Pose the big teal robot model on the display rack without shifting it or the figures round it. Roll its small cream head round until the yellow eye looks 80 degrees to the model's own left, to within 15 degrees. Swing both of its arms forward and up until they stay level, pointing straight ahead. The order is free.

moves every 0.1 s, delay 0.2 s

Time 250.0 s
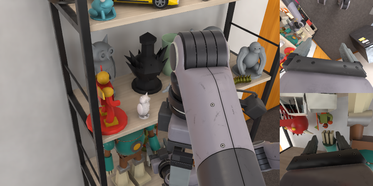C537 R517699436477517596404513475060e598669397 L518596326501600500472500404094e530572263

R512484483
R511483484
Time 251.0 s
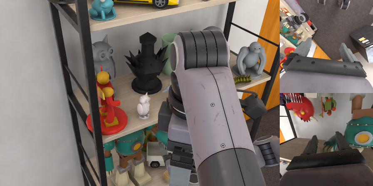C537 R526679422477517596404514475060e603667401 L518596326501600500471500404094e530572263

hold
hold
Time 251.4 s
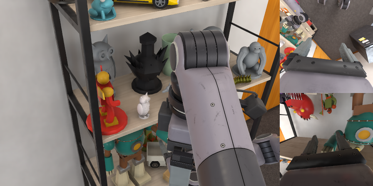C537 R526677422477517596404514475060e603666401 L518596326501600500471500404094e530572262

R503503475e501518481
R505500468500499500516e502521475
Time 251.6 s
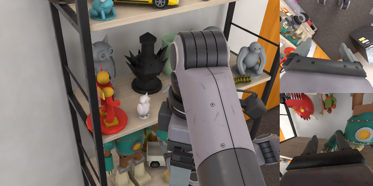C537 R526678420477517596404513475060e603668399 L518596326501600500471500404094e530572262

R502501467500496501500e505521474
R496502471500493502500e508519475
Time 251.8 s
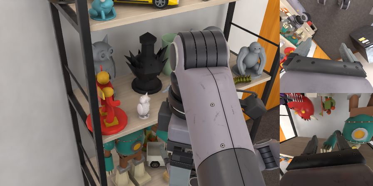C537 R527678414477517596404513475060e603673394 L518596326501600500472500404094e530572263

R486502474502489504500e506514480
R476498477503486507500
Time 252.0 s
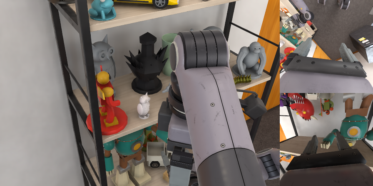C537 R527679407473517595405512471060e605677388 L518596326501600500471500404094e530572263

R470487485504487508500
R467476495505488509500
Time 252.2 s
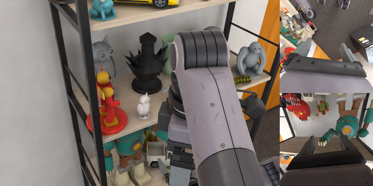C537 R522679400461513591409508460076e605679386 L518596326501600500471500404094e530572263

R468472509506490509500
R471474522505492507500
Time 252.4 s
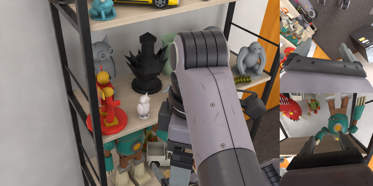C537 R514674399453507588412504452076e602678387 L518596326501600500471500404094e530572263

R475480529504494504500
R479486530503495503500
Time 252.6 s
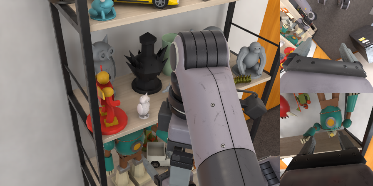C537 R509669402448501586414501448076e600675390 L518596326501600500471500404094e530572263

R484492524e495488513
R489495516
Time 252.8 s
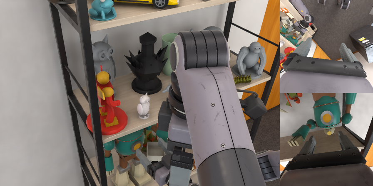C537 R504665408445497584416501445076e599673393 L518596326501600500471500404094e530572263

R495498508
hold
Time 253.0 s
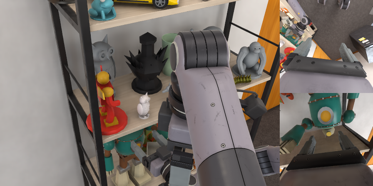C537 R501663413444496583417500444076e598670395 L518595326501600500471500404094e530572262

hold
hold
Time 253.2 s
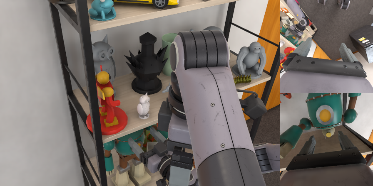C537 R500663414444496583417500444076e598670395 L518596326501600500471500404094e530572262

R494497507
R488493515
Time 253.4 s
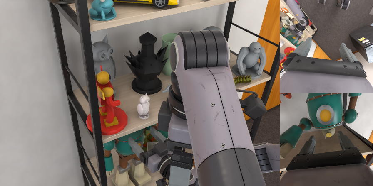C537 R500663414444496583417500444076e598670395 L518596326501600500471500404094e530572262

R483493521499499500500
R481494523
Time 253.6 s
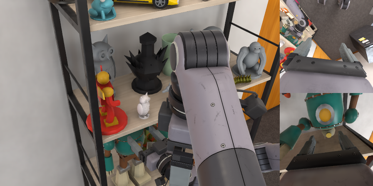C537 R498662417444496583417500444076e596669396 L518596326501600500471500404094e530572262

R481496524
R483498524
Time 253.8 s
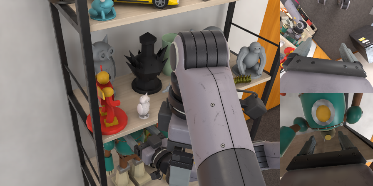C537 R493660423443497582418500443076e594668397 L518596326501600500471500404094e530572262

R484499524
R486499523
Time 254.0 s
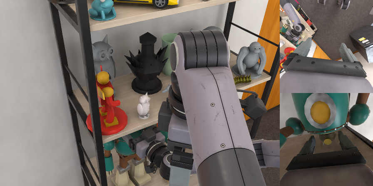C537 R490660428443497582418500443076e591666397 L518596326501600500471500404094e530572262

R492499517
R499500511
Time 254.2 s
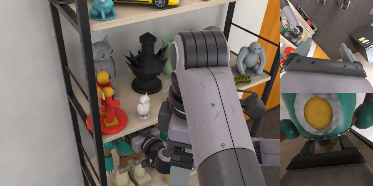C537 R486660434443497582418499443076e589665397 L518596326501600500471500404094e530572262

R502500506
R504500504
